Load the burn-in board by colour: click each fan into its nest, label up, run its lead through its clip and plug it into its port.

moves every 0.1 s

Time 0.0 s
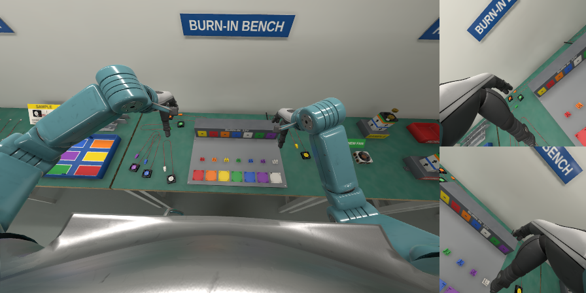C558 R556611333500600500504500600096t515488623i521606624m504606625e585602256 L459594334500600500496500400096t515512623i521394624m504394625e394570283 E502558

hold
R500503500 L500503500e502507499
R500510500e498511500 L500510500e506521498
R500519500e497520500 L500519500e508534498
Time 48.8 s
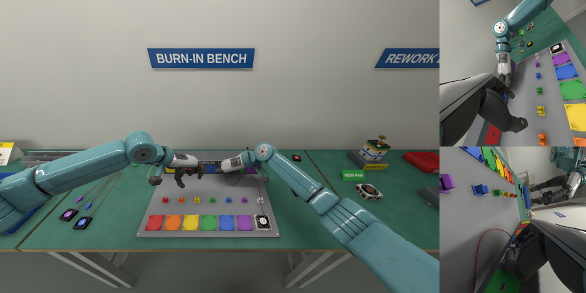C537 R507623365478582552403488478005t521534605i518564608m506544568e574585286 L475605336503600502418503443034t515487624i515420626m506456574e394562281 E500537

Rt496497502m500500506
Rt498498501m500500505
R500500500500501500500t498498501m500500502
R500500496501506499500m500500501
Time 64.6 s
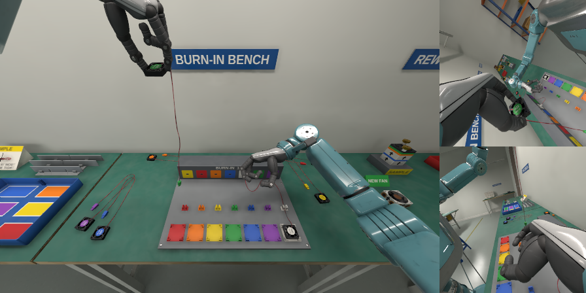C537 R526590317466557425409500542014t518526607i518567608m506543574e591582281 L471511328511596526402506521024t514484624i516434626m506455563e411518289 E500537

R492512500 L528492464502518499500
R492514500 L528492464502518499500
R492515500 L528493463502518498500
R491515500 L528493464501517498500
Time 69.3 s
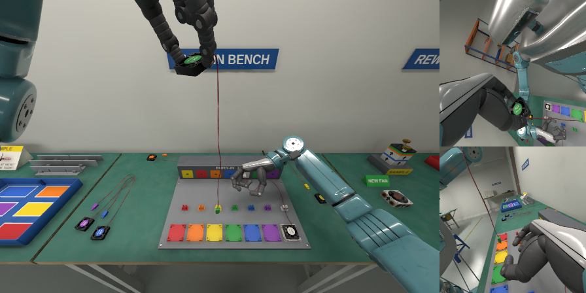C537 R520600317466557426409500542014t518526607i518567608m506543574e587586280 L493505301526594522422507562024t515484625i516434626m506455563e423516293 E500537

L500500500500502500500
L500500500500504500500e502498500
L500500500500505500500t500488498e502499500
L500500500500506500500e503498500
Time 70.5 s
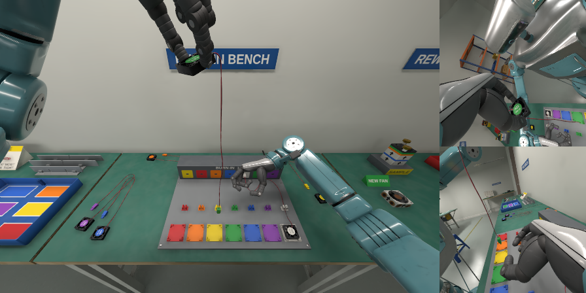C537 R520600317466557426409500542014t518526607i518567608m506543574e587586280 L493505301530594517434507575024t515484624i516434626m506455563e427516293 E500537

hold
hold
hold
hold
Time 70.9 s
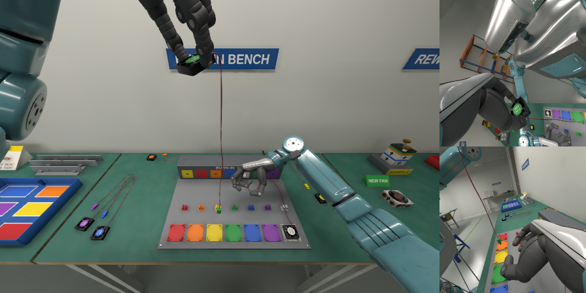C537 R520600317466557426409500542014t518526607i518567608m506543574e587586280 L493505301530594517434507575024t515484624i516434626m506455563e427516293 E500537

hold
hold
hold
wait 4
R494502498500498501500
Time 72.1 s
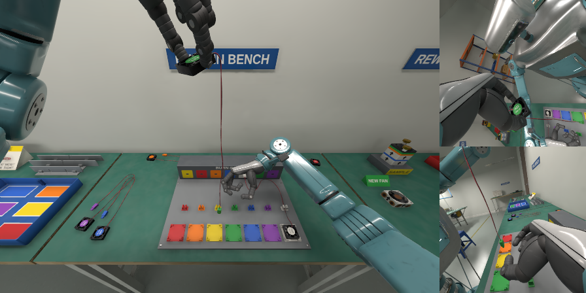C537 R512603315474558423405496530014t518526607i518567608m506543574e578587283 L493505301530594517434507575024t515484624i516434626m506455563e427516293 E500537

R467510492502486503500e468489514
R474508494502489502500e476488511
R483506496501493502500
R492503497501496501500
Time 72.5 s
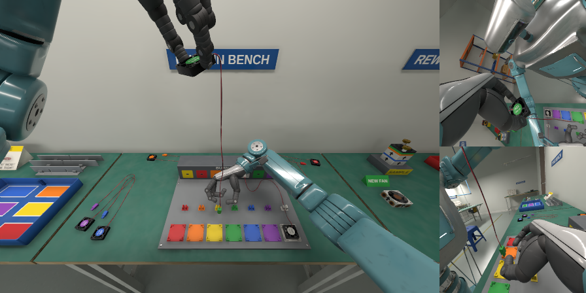C537 R501607312485559420401493513014t518526607i518567608m506543574e567583288 L493505301530594517434507575024t515484624i516434626m506455563e427516293 E500537

hold
R500500500
hold
hold
R500500497499500501500
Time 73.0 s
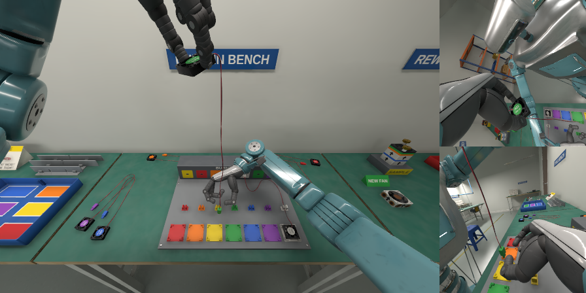C537 R500607312486559421401492512014t518526607i518567608m506543574e566583288 L493505301530594517434507575024t515484624i516434626m506455563e427516293 E500537

R499501493498499501500
R499501488
R499501485499499501500
R500500488
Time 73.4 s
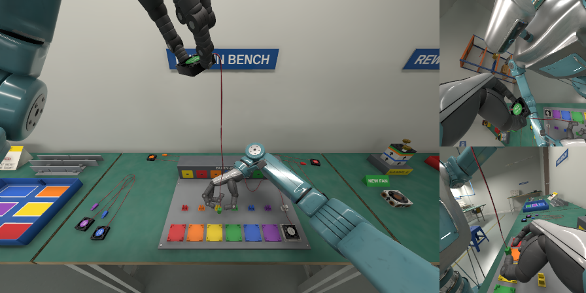C537 R500607307486558419401491511014t518526607i518567608m506543574e568586286 L493505301530594517434507575024t515484624i516434626m506455563e427516293 E500537

R500500492
R500500496
hold
hold
Rt500503500i500497500
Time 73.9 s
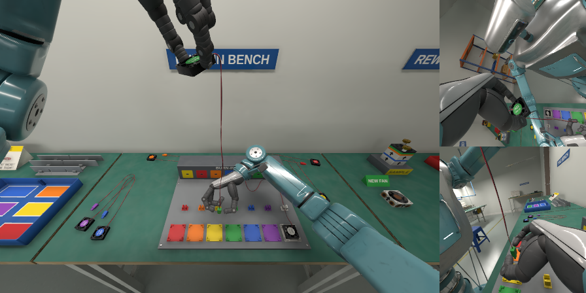C537 R500607305486557419401491511014t518526607i518567608m506543574e569588284 L493505301530594517434507575024t515484624i516434626m506455563e427516293 E500537

Rt500505500i500495500
Ri500495500
Ri501495500
Rt500502500i501495500
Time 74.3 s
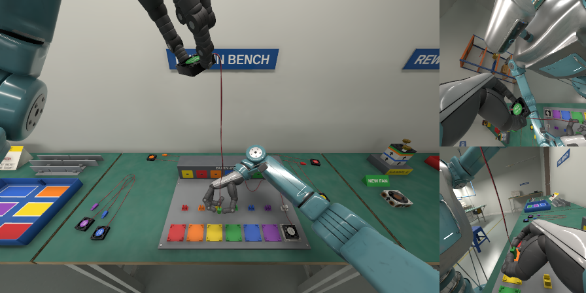C537 R500607305486557419401491510007t518531607i518562608m507543574e569588284 L493505301530594517434507575024t515484624i516434626m506455563e427516293 E500537

Ri501495500
Rt500502500i500495500
Rt500503500i500495500
Rt500500499i500498499
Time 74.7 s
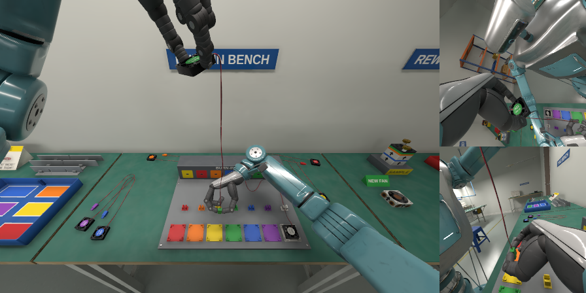C537 R500607305486557419401491510003t517533607i518557609m507543574e569588284 L493505301530594517434507575024t515484624i516434626m506455563e427516293 E500537

Rt501503497i501496497m500500498
Rt501507496i502493495m500500497
Rt501508496m500500497
Rt500508497i501491496m500500497
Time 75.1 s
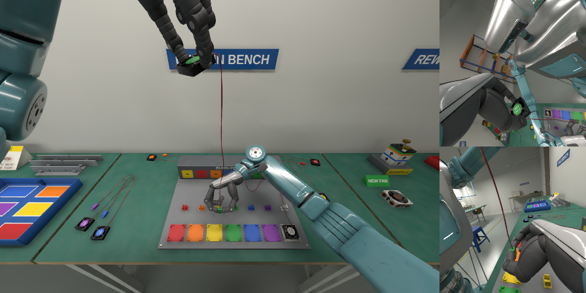C537 R500607305486557419401491510001t518534605i519556608m507543571e569588284 L493505301530594517434507575024t515484624i516434626m506455563e427516293 E500537

Rm500500497
Ri501491495m500500497
Rm500500497
hold
Rm500500497
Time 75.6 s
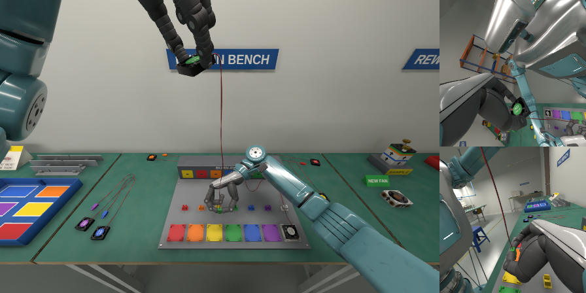C537 R500607305486557419401491510000t518534606i518556608m507544566e569588284 L493505301530594517434507575024t515484624i516434626m506455563e427516293 E500537

hold
hold
R501497502502500500500i502491494m500501498 L500505500500499501500
R502494505504500500500 L500511500499498501500
R504489509508500499500 L501521500499496501500
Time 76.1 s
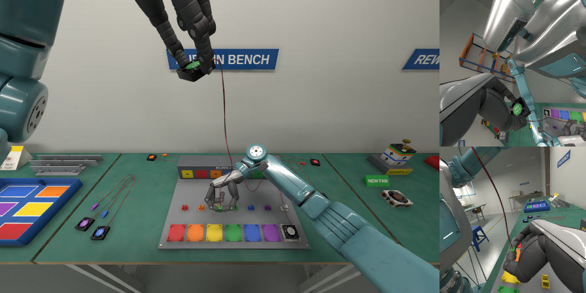C537 R500606306486560421401491510001t518534606i519556608m507544563e570587285 L493508301529594517433507574024t515484624i516434626m506455563e426517294 E500537

R506485512511500499500 L501530500498494502500
R508481514514501499500 L501538500498492503500
R509478516517501498500 L502543501497491503500
R509477517518500498500 L503545501497491503500
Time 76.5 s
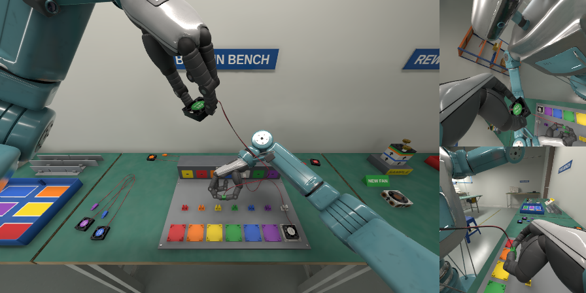C537 R503599312487575435401491509001t518534606i519556608m507545563e574582288 L493523301523596517425506566024t515484624i516434626m506455563e420528296 E500537

R509477518517500498500 L502546500497491502500e482527499
R509477518517501499500 L502546500497491502500e482525497
R510477517518501499500 L501546500497491502500
R510478517518500499500 L502546500497491503500
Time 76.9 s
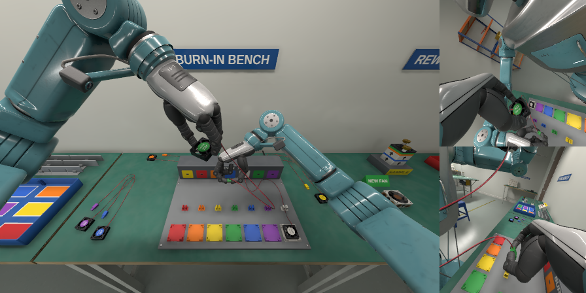C537 R507589321488589456401491508001t518534606i519556608m507545563e578575290 L494543301518597516416506555024t515484624i516434626m506455563e413540295 E500537

R509478517517500498500 L503546501497491503500
R508478517517501498500 L504545501497491502500
R508478517518500499500 L506544500497491502500
R507478517518500499500 L510544500497491502500
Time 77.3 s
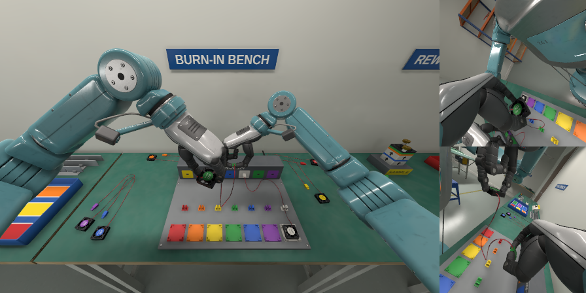C537 R511581329491598481401491506001t518534606i519556608m507545563e581568292 L496563301512598514410505543024t515484624i516434626m506455563e409550293 E500537

R505477518518501499500 L513543501496491501500
R503477518518501499500 L515543501496490501500e502518498
R502478517517500499500e505485503 L516543501497490502500
R501479517517500499500 L516543500497491502500
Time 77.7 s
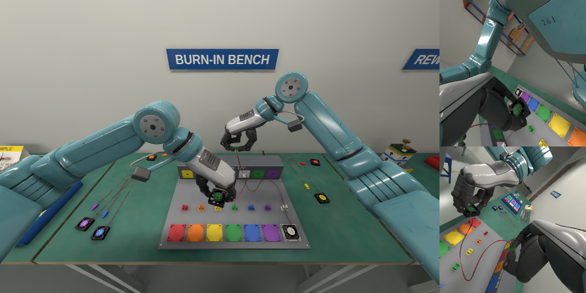C537 R513571338492599507400492504001t518534606i519556608m507545563e583562294 L502581301508599510404505529024t515484624i516434626m506455563e411558292 E500537

R502478518518500500500 L516543500497491501500
R501478518518500500500 L515543501497491501500
R501478518518501499500 L515542501497491501500
R501479518518501499500 L513542501496491500500
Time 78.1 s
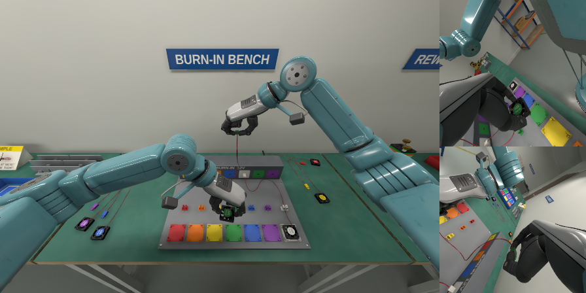C537 R513561346493594533400492503001t518534606i519556608m507545563e584557294 L508600301504600505401504516024t515484624i516434626m506455563e415568291 E500537

R502480517517500500500 L511542501496491500500
R502481516516500500500 L507538500497492501500
R501484514514500500500 L504532500498493501500
R500489510510500500500 L502523500499495500500
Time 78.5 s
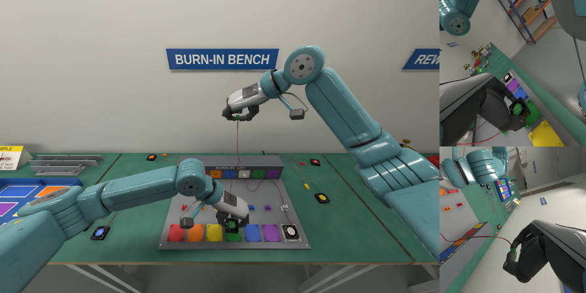C537 R514553354494584554400492501001t518534606i519556608m507545563e585555294 L511616301503600500400503504024t515484624i516434626m506455563e417577288 E500537

R501494506506500500500 L500514500499497500500
R501497503 L499506500
L500502500
hold
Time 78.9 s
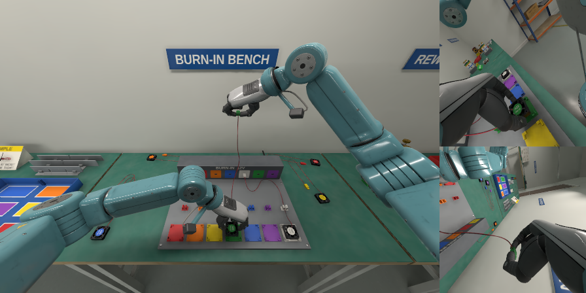C537 R514551356494581558400492500001t518534606i519556608m507545563e585555294 L512620301503600500400503501024t515484624i516434626m506455563e417579287 E500537

L500500500
hold
hold
L501501500500499500500
L502503500500498500500
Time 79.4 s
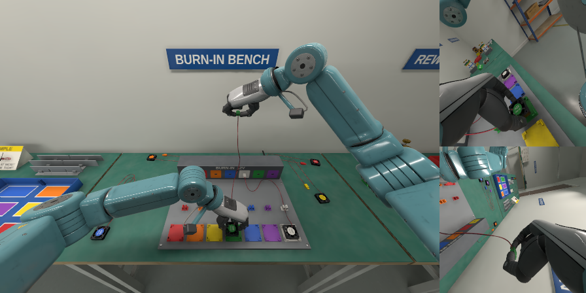C537 R514551356494581558400492500001t518534606i519556608m507545563e585555294 L512620301503600500400503500024t515484624i516434626m506455563e417579287 E500537

L503507500500498500500
Rt501507498i502490493 L504509500500498500500
L503509500500498500500
L501508500
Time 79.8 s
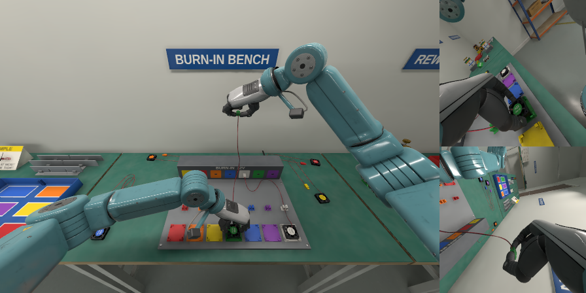C537 R514551356494581558400492500002t518534606i519556608m507545563e585555294 L513624301503600500400503497024t515484624i516434626m506455563e418581286 E500537

L500506500
L500504500t501491499i501508498
Lt500497500i500503500
L500501500t500501500i500499500
R500500500 Lt500501500i500499500
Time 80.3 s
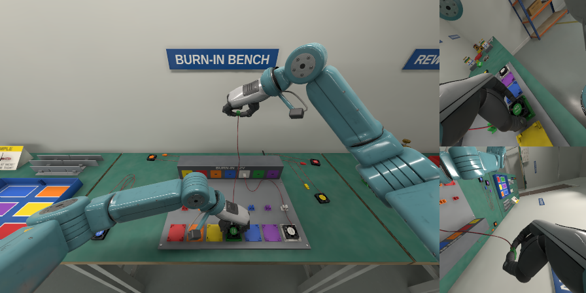C537 R514551356494581558400492500002t518534607i519556608m507545563e585555294 L513625302503600500400503497027t514485625i515433626m506455563e418581286 E500537

Lt500502500i500498500
Lt500502500i500498500
Lt500505500i500493500m500500502
Lt501503500i500491500m500501505
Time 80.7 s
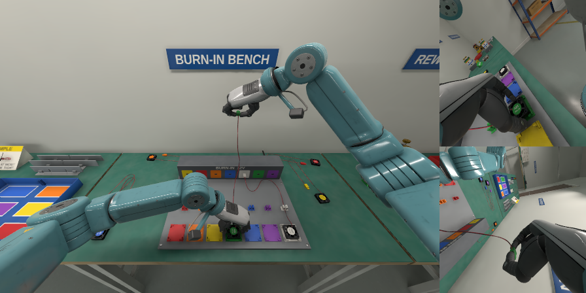C537 R514551356494581558400492500002t518534607i519556608m507545563e585555294 L513625301503600500400503497032t514489625i515428626m506455564e418582286 E500537

Lt501500500m500500506
Lt501496500m500500506
L500499500t501495500m500500505
L499496501t500496500m500501504
